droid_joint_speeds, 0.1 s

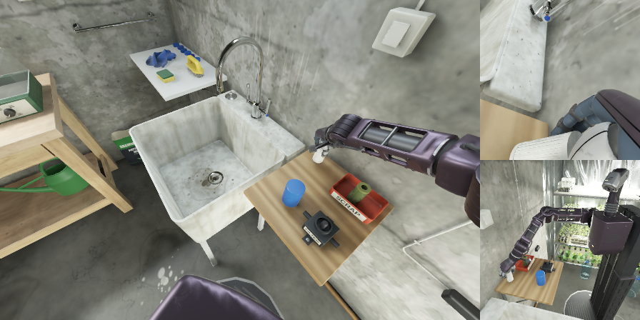R joints 96 6 -120 71 -112 39 -140, 622 60 84, 16 -20 -97, 77 64 0, 28, tips 13 19 104, 17 60 105, 3 59 105, -11 53 102, -23 54 92. Torso joints 712. Base. Camera 115 43 548, 52 37 -77, 58 -82 0

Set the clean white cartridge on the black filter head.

[0.46, 0.34, 0.07, 0.87, -0.09, 0.29, 0.39, 0.84, 0.000, 0.000, 0.000, 0.000, 0.000, 0.000, 0.000, 0.000, 0.000, 0.000, 0.000, 0.000, 0.000, 0.000, 0.000, 0.000, 0.000, 0.000, 0.00]
